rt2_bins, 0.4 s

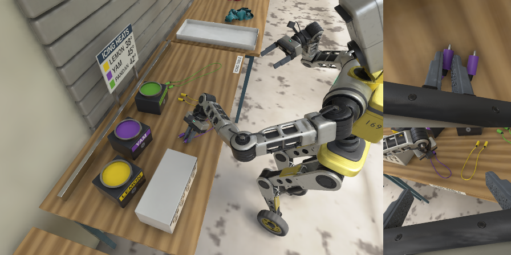R 388 -23 1102, 49 73 -48, 79 -60 -11, 110. L 522 403 836, 11 53 -84, 98 -20 0, 14. Base. Camera 124 870 1662, 40 -50 -77, -78 -62 0

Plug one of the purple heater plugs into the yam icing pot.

0 128 128 128 128 128 128 0 132 139 152 124 131 108 255 128 128 128
